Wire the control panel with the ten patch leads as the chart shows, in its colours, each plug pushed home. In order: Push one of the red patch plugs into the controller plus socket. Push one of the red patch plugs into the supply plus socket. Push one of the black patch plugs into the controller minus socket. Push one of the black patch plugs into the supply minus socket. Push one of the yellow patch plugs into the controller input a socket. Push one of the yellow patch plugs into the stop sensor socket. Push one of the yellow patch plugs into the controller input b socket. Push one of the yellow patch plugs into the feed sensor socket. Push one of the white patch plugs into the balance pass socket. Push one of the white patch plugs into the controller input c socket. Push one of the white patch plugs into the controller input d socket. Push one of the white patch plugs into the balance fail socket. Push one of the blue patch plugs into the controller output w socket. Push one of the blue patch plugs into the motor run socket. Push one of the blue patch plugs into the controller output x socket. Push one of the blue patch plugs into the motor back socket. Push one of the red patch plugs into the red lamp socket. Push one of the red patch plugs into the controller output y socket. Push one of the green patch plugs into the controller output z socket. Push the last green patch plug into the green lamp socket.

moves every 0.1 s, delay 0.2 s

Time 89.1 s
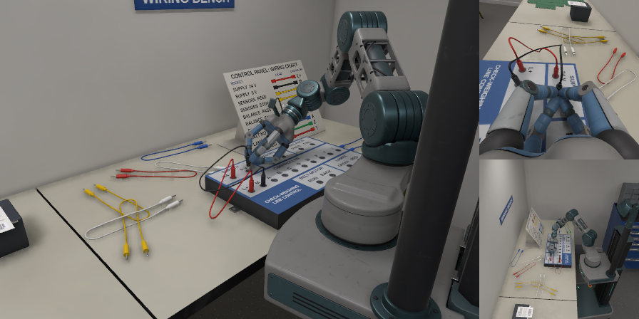C524 R510605486434557451481550584006t500485655i512500654m500510653r491500653e574519483

R500501500
hold
hold
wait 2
R500501500
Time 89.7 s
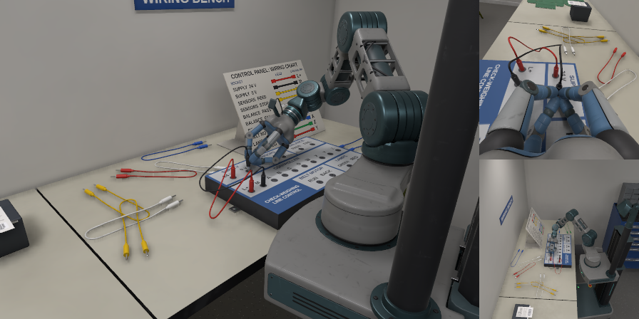C524 R510605486434557451481550584006t500485655i512500654m500510653r491500653e574520483

hold
hold
hold
hold
hold
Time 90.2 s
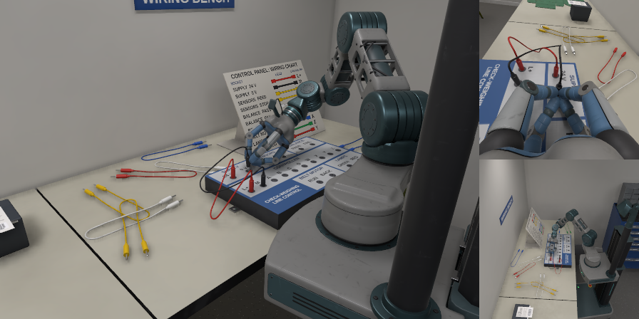C524 R510605486434557451481550584006t500485655i512500654m500510653r491500653e574520483

hold
R501501500501500498500
R503503501503500497500
R502504500503500496500
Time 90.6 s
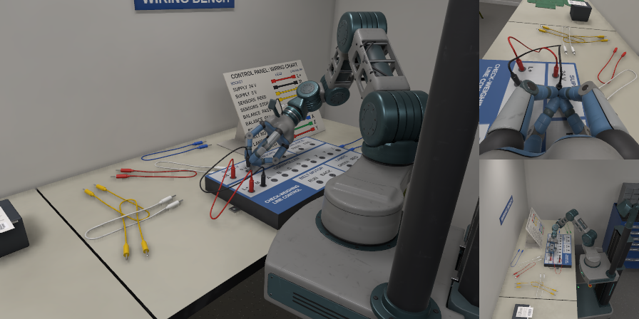C524 R510605486434557452482550585006t500485655i512500654m500510653r491500653e574519482

R501505499502500496500t500509495i486500491m500488493r511500493e500497493
R500505499502501495500t500512493i482500488m500484490r515500490
R500505499502501495500t500515492i478500485m500481487r519500488
Rt500514492i479500486m500482488r517500488
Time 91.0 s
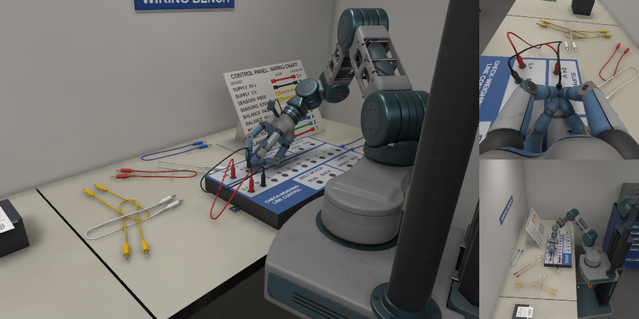C524 R510607486437563454484548586006t500485655i513500654m500510653r491500652e573517480

Rt500509495i485500491m500489493r510500493
Rt500512493i481500488m500485490r514500491
Rt500515492i477500485m500481487r518500488
Rt500519489i472500480m500476482r523500483
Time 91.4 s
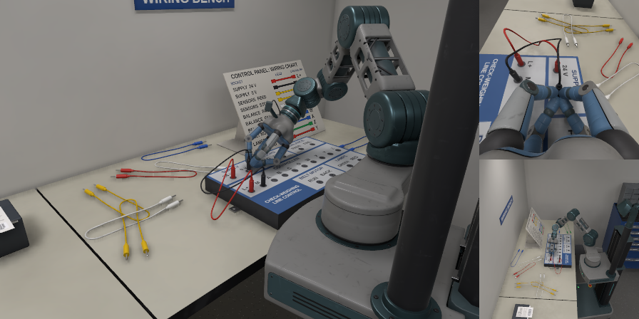C524 R510607486439565455486547587006t500485655i513500654m500510653r491500652e573517479

R500501500t500521487i469500476m500473479r526500480
R500500500t500522486i468500475m500472478r527500479
Rt500516490i476500483m500479486r519500486
R500500500t500503498i495500496m500498498r500500499
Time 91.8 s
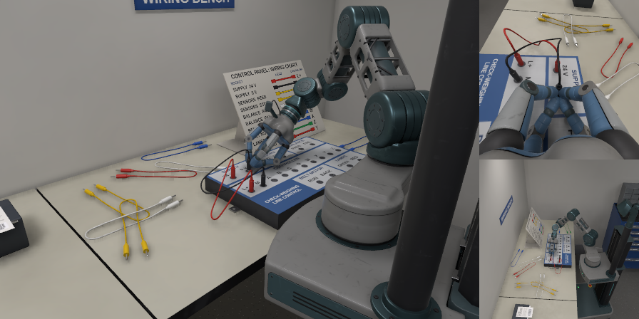C524 R510607486439565455486547587005t500485655i512500654m500509652r492500652e573516479

R500497500t500493502i509500502m500512504r486500505
R499494500502500498500t500491503i512500503m500514505r485500505
R496490497510500487500t500490503i513500504
R493488494518500475500t500494502i507500502r494500502
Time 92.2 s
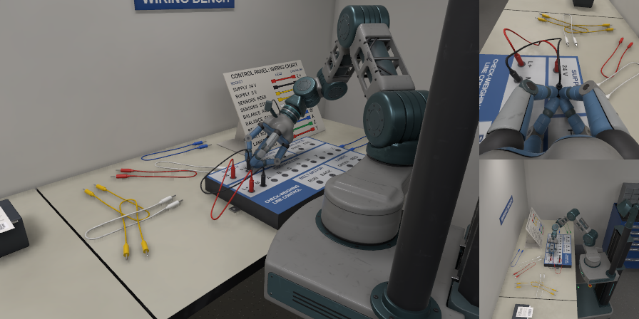C524 R510606487440567456487546588018t500480656i518500655m500517655r483500655e573515478

R491487491522499470500t500499501i502500501
R492489492523499468500t500504500i496500500m500498500r502500500
R492493493523500468500t500507497i490500496m500490496r509500496
R492494493522500470500t500505499i496500500m500495500r504500500
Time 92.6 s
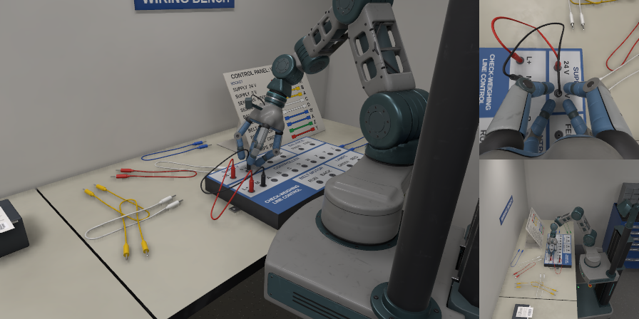C524 R508603484473594479500522598028t500476658i524500657m500523658r477500657e563498456

R495496496515500481500t500504500i496500501m500496501r503500501
Ri499500502m500499502
Rt500503501i497500501m500497501r503500501
Rt500504500i495500500m500495500r504500500
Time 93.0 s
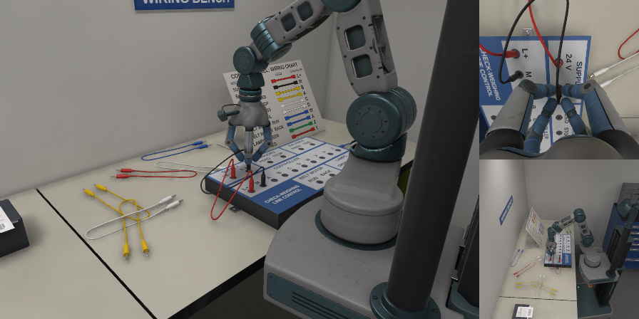C524 R507601483499600500504500600016t500482657i518500657m500517658r482500657e554495447

Rt500505500i495500500m500495500r505500500
R499500499500500499500t500505500i495500500m500494500r505500500
Rt500505500i494500500m500497500r505500500
R500500500t500501500i498500499m500497499r501500500
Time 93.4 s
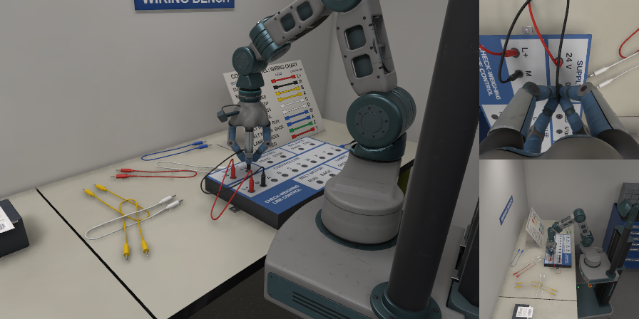C524 R507601483500600500504500600008t500486658i514500658m500513658r486500658e554495447

Rt500511493i482500489m500481489r517500490
Rt500512492i481500488m500480488r518500489
R500503500t500507496i489500494m500488493r510500494
R500505500t500504498i493500496m500492496r507500496
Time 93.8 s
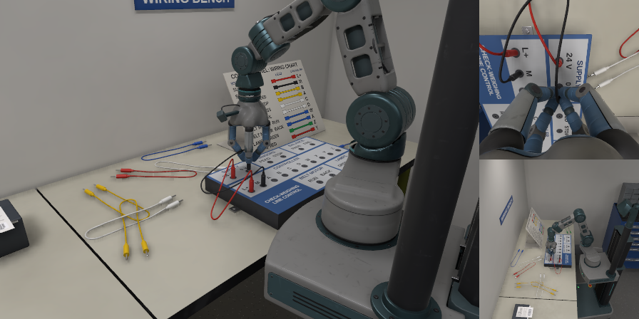C524 R507601483500600500504500600001t500489656i510500657m500510657r490500656e554495447

R500507499t500505498i492500496
R500509499t500504498i493500497m500493496r506500497
R500510499
R500510500
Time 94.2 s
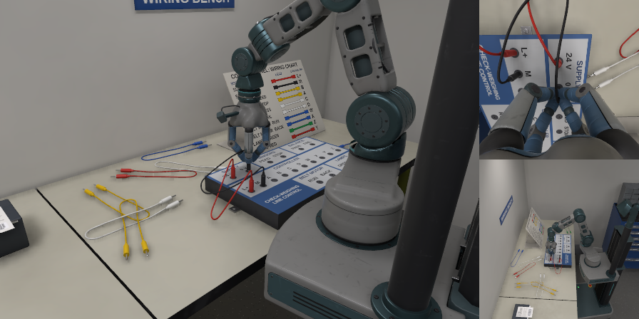C524 R507602483500600500504500600002t500489657i511500657m500510657r489500656e553495447

R500508499
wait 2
R500504499t500503499i494500497m500494497r505500498
R501501499t500499500i500500499m500500499r500500499
R500501499t500492501i509500501m500509501r492500501
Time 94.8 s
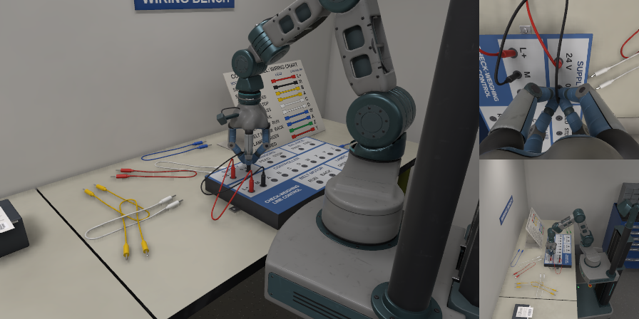C524 R507603483500600500504500600002t500489656i510500657m500510657r489500656e553495447

R500501500t500490501i511500501m500511501r489500501
Rt500491501i511500501m500511501r489500501
R500500500i506500500r494500500
Rt500499500i502500500m500502500r498500500
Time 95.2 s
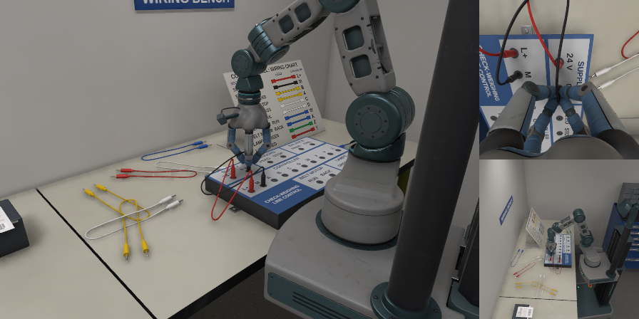C524 R507603483501600500504500600018t500481657i518500657m500518657r482500657e553495447

R500499500t500498500i502500500m500502500r498500500
R500496501i501500500
R500492501
R500486500
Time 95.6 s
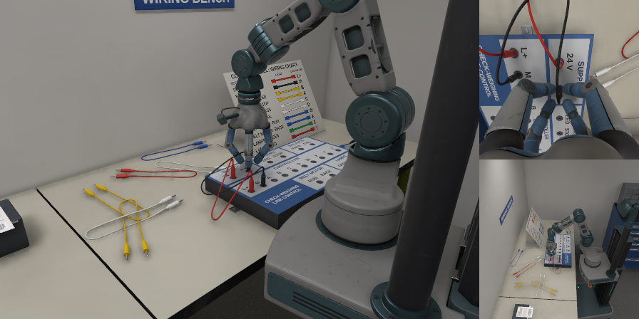C524 R507602483501600500504500600026t500477658i523500658m500523658r477500657e553495447

R500480500
R500474500
R500471499500499500500t500501500i499500500m500499500
R496478495501493502500t500505498i493500497m500493497r506500498
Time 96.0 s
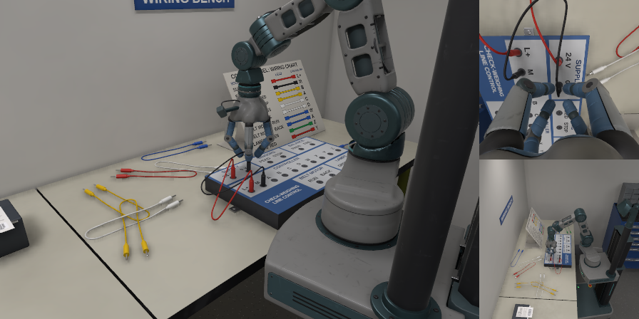C524 R507595483500600500504500600028t500476658i523500658m500524658r476500657e557493445

R493488491501487503500t500503500i498500500m500498500r503500500
R491493487502478505500t500505498i492500497m500491497r508500497
R489494485504471506500t500499501i502500501m500502501r498500501
R488494483505468506500i502500501m500502501r499500501
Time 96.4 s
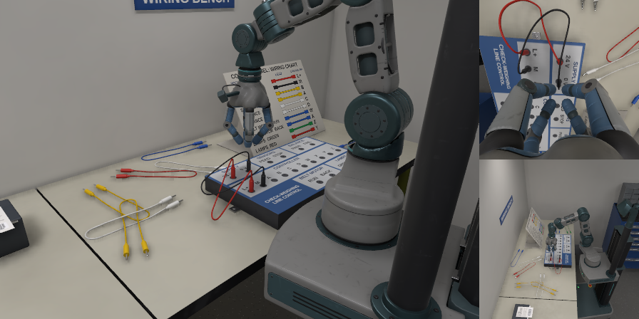C524 R505587481497600501490498599021t500480657i520500656m500520656r480500656e561492441

R487496483505468506500r497500502
R487497483505468505500
R486497482505468504500
R486498480506468503500
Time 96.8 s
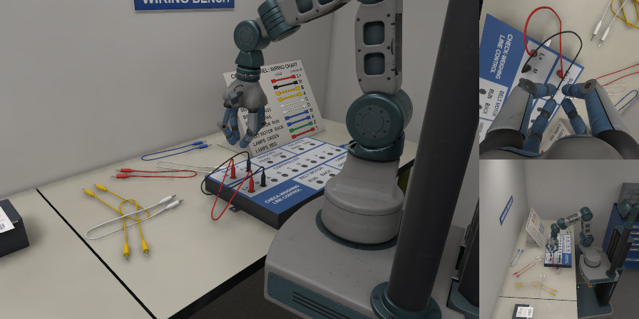C524 R499585474486599505446488583023t500479657i520500657m500521657r479500657e565491437

R485499481506468503500
R485499481506468503500
R485500481506468502500
R485500480506468501500
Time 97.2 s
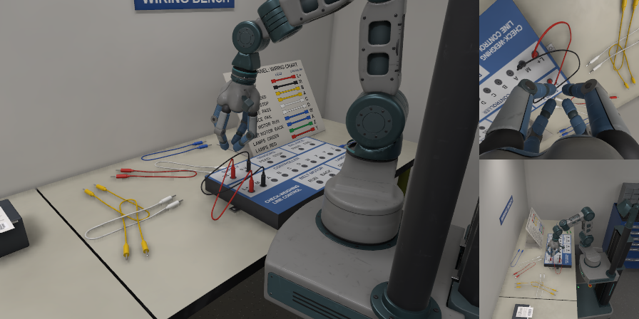C524 R493584465479598505414479547023t500479658i521500657m500521657r479500658e566490435

R485501480506468501500
R485501480505468501500
R484501480505468500500
R484502480505468500500
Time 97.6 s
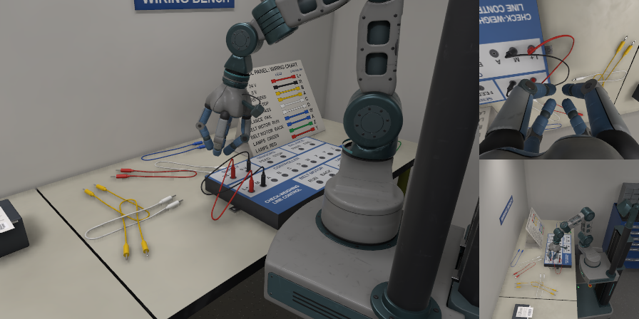C524 R486584457475597503403475500023t500479658i521500657m500521657r479500658e564490435

R484502480505468500500
R484502481504468500500
R484503481504468499500e484504503
R484504480503468499500
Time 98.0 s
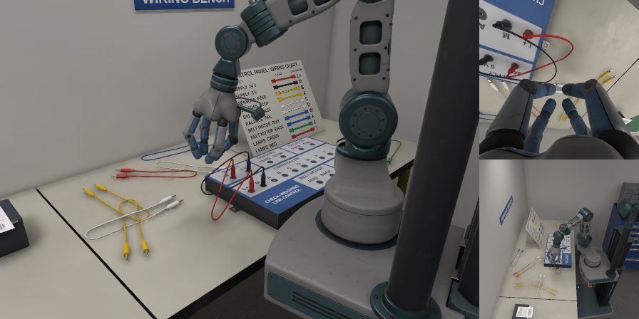C524 R479585448475597498415477453023t500479658i521500657m500521657r479500658e558490436

R484503480502468499500
R484503481502468499500
R484504481501468500500
R484505481499468500500
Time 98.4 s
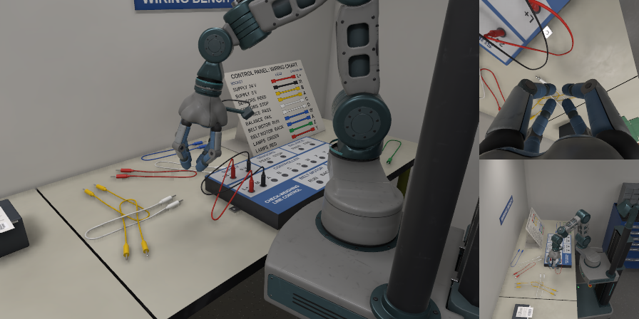C524 R473587439480598491446481418023t500479658i521500657m500521657r479500658e549492437

R484505481498468500500
R484506482498468500500e473510505
R485506482497468500500
R486507482495468501500
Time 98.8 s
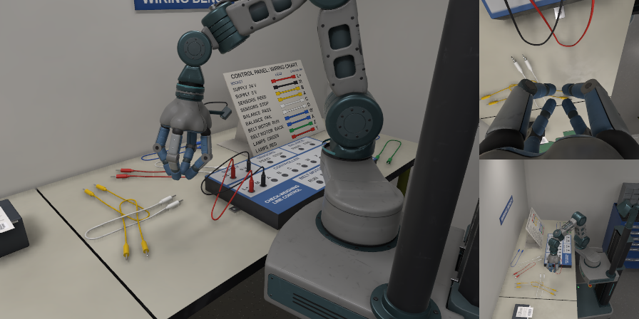C524 R466589431487597482491481402023t500479658i521500657m500521657r479500658e537495439

R484508482493468501500
R484508482492468502500
R485508483491469502500
R485509484490470502500
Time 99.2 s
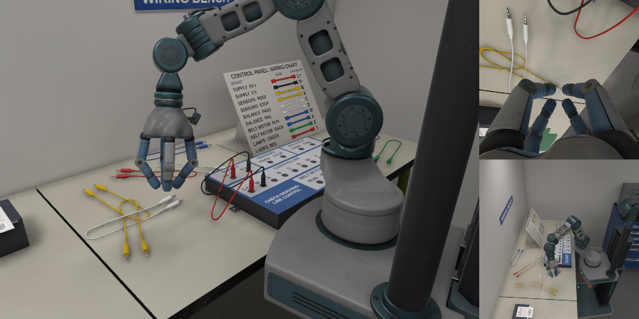C524 R459592423498595470538473411023t500479658i521500657m500521657r479500658e523500441

R486511485488470503500
R487512485487470503500
R487513486486472503500
R489515488488478503500
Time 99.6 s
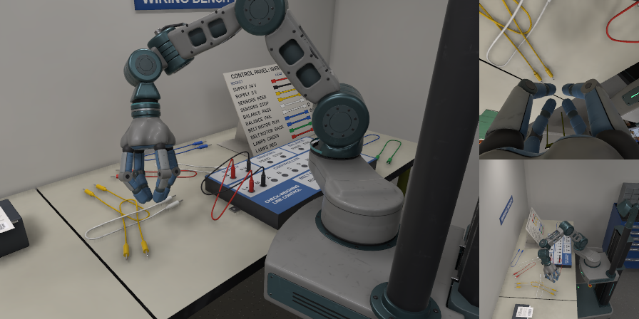C524 R454596415511590458573464443023t500479658i521500657m500521657r479500658e505509445

R492514491491486502500
R497509495495493501500
R498504498
hold
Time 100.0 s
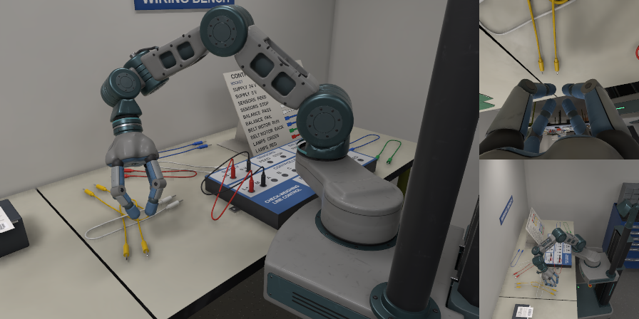C524 R450601410522583449587460472023t500479658i521500657m500521657r479500658e492517447

R500500500
hold
hold
R499514501492501497500
R498528502485501495500
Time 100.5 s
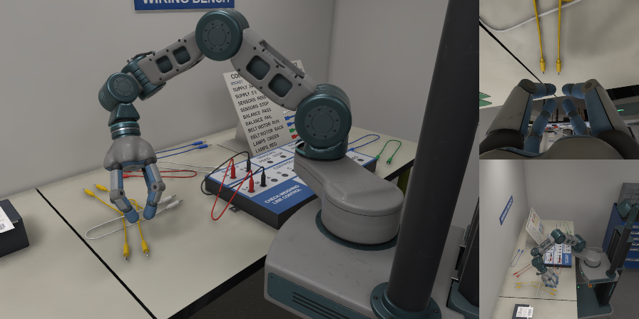C524 R450602410522583449588460473023t500479658i521500657m500521657r479500658e492518447

R497535504482501493500
R500533502484501494500
R501525500490500496500e480527510
R500516500e491512503
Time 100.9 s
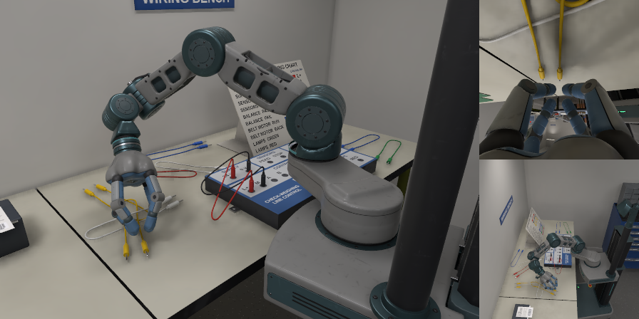C524 R449613411527569433584449481023t500479658i521500657m500521657r479500658e480534455

R500508500e497503500
hold
hold
Ri502500501
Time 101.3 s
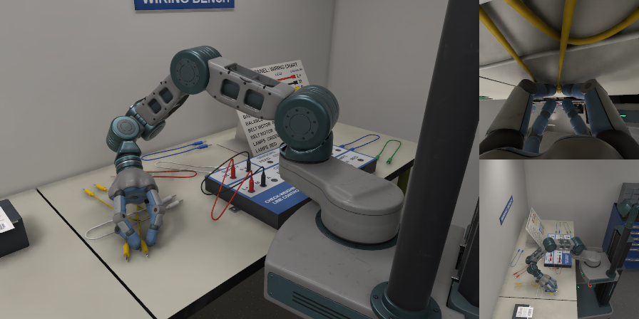C524 R449618411529564429583446485022t500480657i519500657m500521657r479500658e477537456

Rt500498501
Ri497500501m500495500r505500500
hold
Ri496500501r505500500
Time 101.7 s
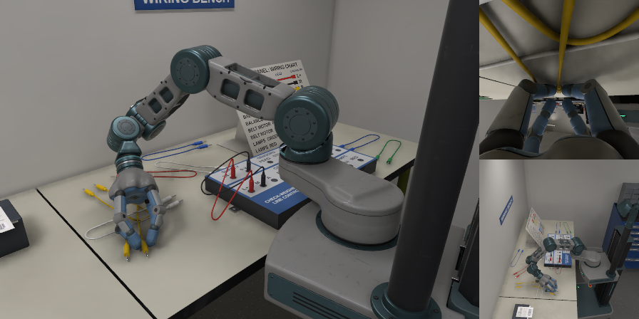C524 R449618411529564429583446485022t500480657i519500657m500521657r479500658e477537456

Rt500505498i492500496m500492496r508500496
Rt500516492i476500486m500477486r523500486
Rt500525485i464500473m500466475r534500474
Rt500522488i468500478m500474482r526500481
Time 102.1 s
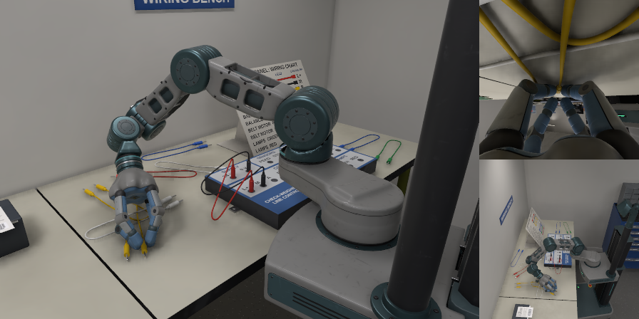C524 R449618411529564429583446485013t500482656i516500657m500514656r487500656e477537456

Rt500515491i476500483m500480486r520500486
Rt500519489i471500479m500476482r525500482
Rt500522486i467500474m500472478r529500478
Rt500523485i465500472m500470476r530500476
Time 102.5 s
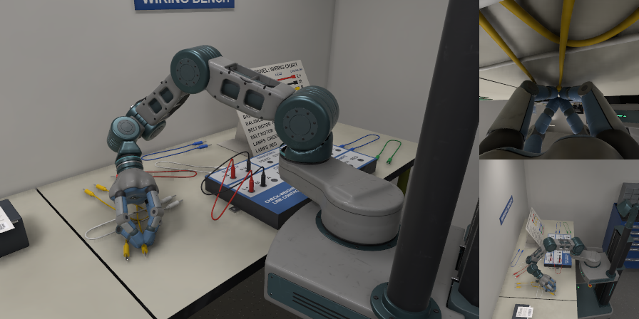C524 R449618411529564429583446485004t500485655i513500655m500509653r491500653e477537456

hold
R500498500
R500494500e501494499
R500489500t500521487i468500475m500473479r527500479e501488498
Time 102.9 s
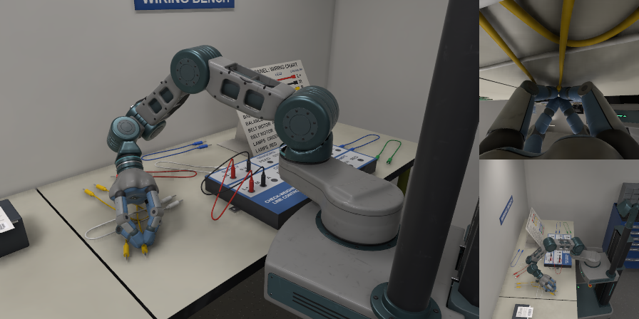C524 R449618411529564429583446484004t500486655i512500655m500509653r492500653e478537456

R500485500t500516491i475500483m500480486r521500486e500485497
R500483500t500511495i482500489m500487492r513500492e500486497
R500484500t500509496i485500491m500490494r510500494e500487497
R501490500e499492498
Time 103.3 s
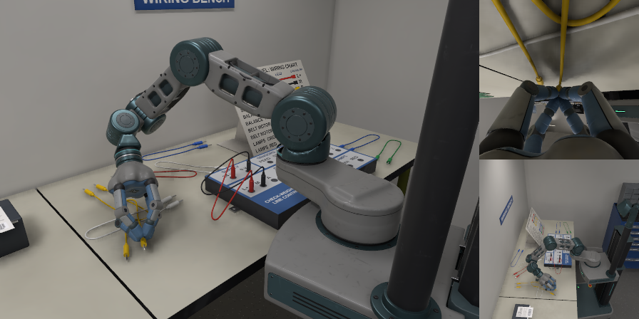C524 R449612411528565429583446484005t500485655i513500655m500509653r491500653e478531455

Rr511500493e499498499
hold
hold
hold
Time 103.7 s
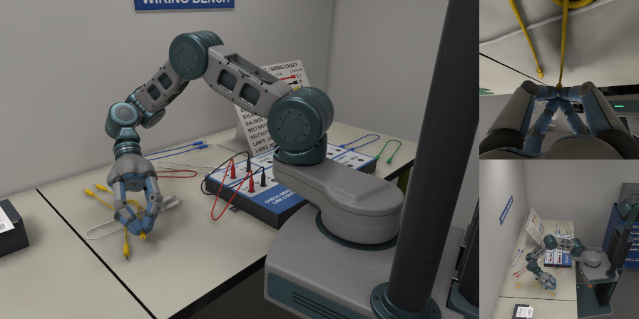C524 R449610411529564429583446484005t500485655i513500655m500510653r491500654e478529454

R503493492501501502500
R507485484503502504500
R512477477506502506500t500511495i483500490m500487492r513500492
R514473472507502508500t500513493i479500487m500483489r517500489
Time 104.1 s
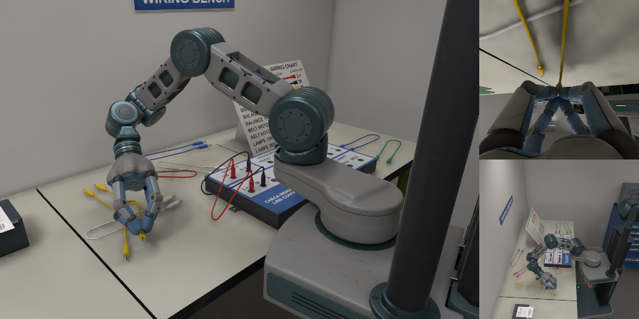C524 R450607407526567430584449482005t500485655i513500655m500510653r491500654e481523452

R514468472508502510500t500516490i475500483m500479486r521500485
R512465477509504509500t500518488i472500479m500476482r524500482
R507464487510512503500t500521486i469500476m500473479r527500479
R502465496510520497500t500519489i472500480m500476483r524500483
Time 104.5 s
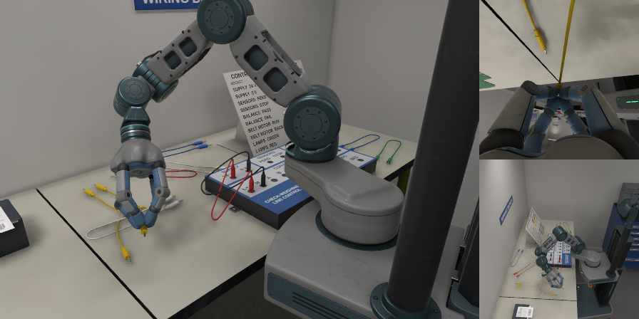C524 R456594396514577438589462473005t500485655i512500655m500509653r491500653e499505441

R498468503509526492500t500521486i469500476m500473479r527500479
R497471506508529490500t500523485i466500473m500470476r530500476
R496474508506530490500
R495475508505531491500
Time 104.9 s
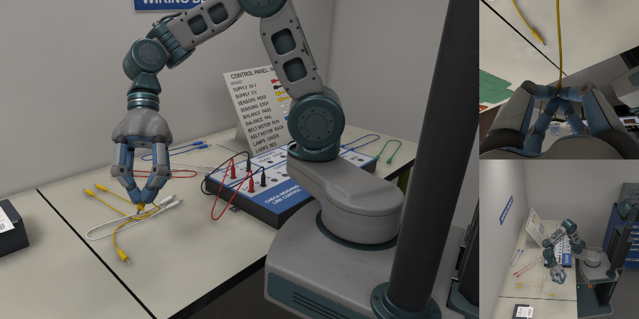C524 R455580397500585447569461439004t500485655i512500655m500509653r492500653e515495436

R495476509504532491500i466500472
R495478509503533491500
R496479509502534491500
R496479509501534492500
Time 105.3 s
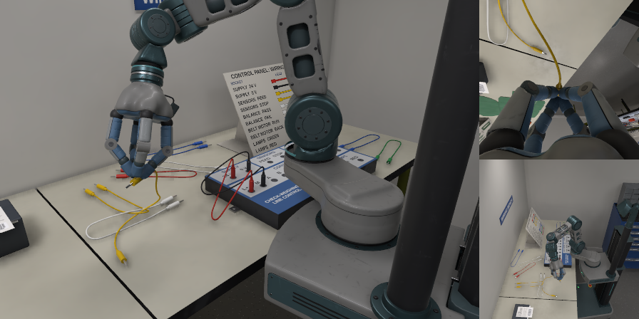C524 R453570401488589455527460413004t500485655i512500655m500509653r492500653e525492433

R495479509500534493500
R495479509498535494500
R496480509497535494500
R496480509496535495500
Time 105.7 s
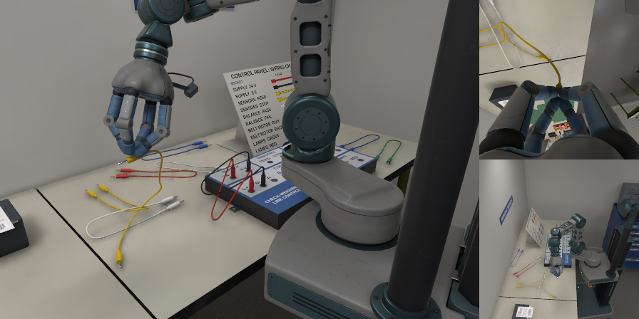C524 R450561405477590464476459412004t500485655i512500655m500509653r492500653e534490431

R495481509495535496500
R496481509494536496500
R497482510493536497500
R496482510492535498500
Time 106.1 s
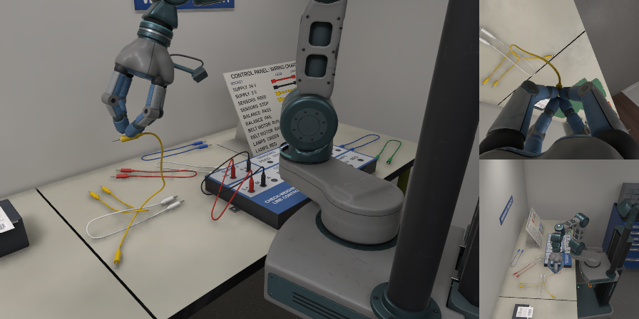C524 R448553409466590473432457440004t500485655i512500655m500509653r492500653e541491429

R496482511491535499500
R496483511490535499500
R497483511488534500500
R496483512488534501500
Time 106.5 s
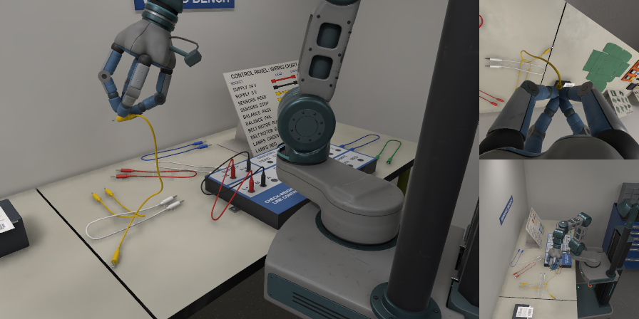C524 R447545414456588482412454489004t500485655i512500655m500509653r492500653e546492427

R496483513487534502500
R496483512486533502500
R497484513485533503500
R497484514485533504500
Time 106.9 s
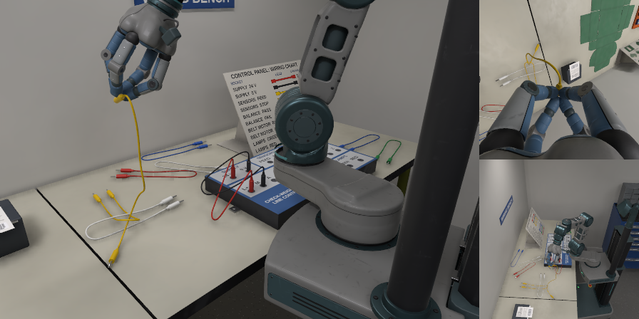C524 R445537420447584489421455541004t500485655i512500655m500509653r492500653e550493426

R496484514484532505500
R496484514483531505500
R496484515482530506500
R497483515482529507500
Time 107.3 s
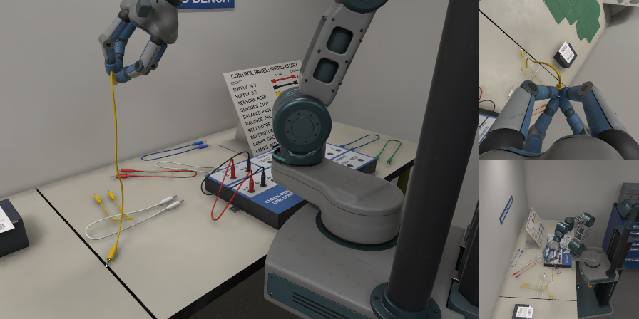C524 R443530426438579497454467582004t500485655i512500655m500509653r492500653e554494425

R497483515481529508500
R496483516481528508500
R495483517480527508500
R496483517480526509500
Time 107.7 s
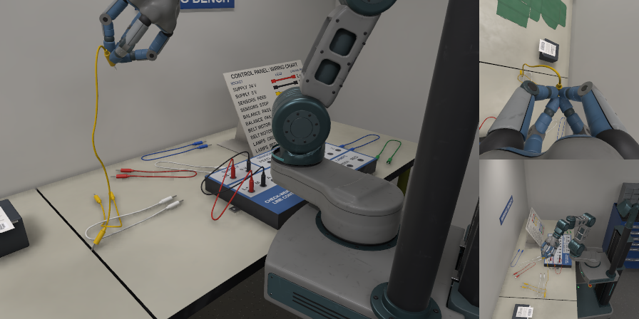C524 R441523433430572505497490599004t500485655i512500655m500509653r492500653e556495425

R496482517479525510500
R496480518479524510500
R495480519479523510500
R495481519480521510500
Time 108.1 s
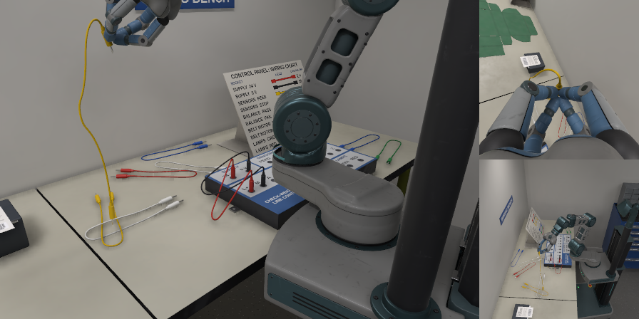C524 R439515441424564511533523592004t500485655i512500655m500509653r492500653e557495425

R496483516484517509500
R497486513488512507500
R498493507494507504500
Rt500522486i468500476m500473479r527500479
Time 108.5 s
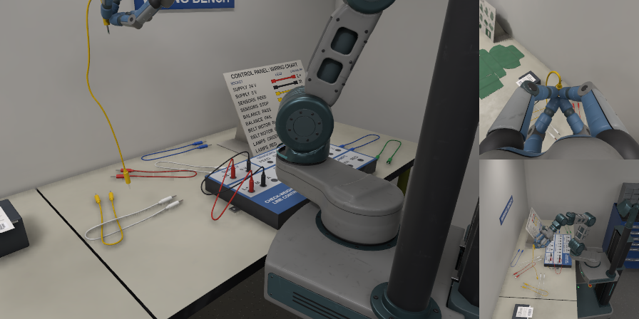C524 R437507448420558516550549572005t500485655i512500655m500509653r492500653e556494425

Rt500517490i475500483m500480486r520500486
Rt500511494i483500489m500487492r513500492
Rt500509495i486500491m500490494r510500494
hold
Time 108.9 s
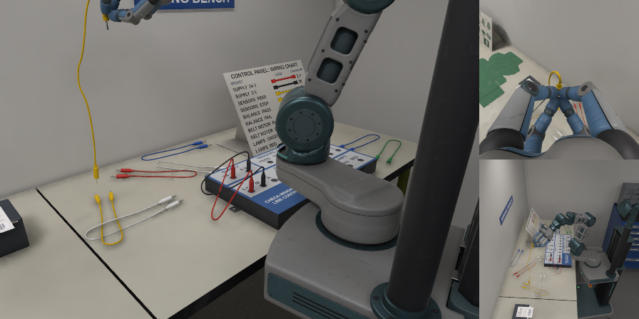C524 R437507448419557517550551570005t500485655i512500655m500509653r491500653e556494425

hold
hold
hold
hold
